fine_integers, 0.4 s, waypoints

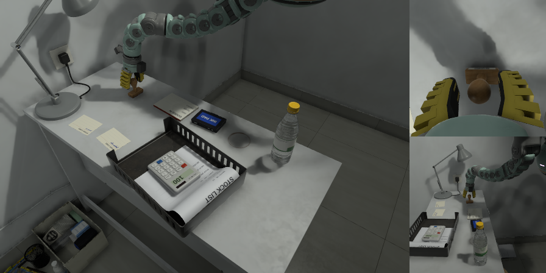R 535 -399 59, 11 -14 -98, -99 -10 -9, 54. Camera 1140 427 687, -58 -44 -69, -60 80 0
53490,-39903,5917,22994,-20834,2677,5401

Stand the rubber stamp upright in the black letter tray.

53490,-39909,5917,22994,-20826,2699,1494
